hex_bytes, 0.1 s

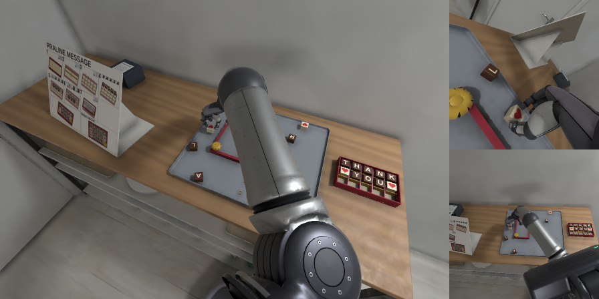R -54 583 578, -3 100 1, -95 -3 31, 14, tips 12 19 104, 12 56 105, 5 37 59, -8 34 52. Base. Head -46 52. Camera 1426, 0 78 62, 100 0 0

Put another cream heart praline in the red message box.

8017F77AB80080180FFFF80080080080080080080080080080080D7F1800800800800800
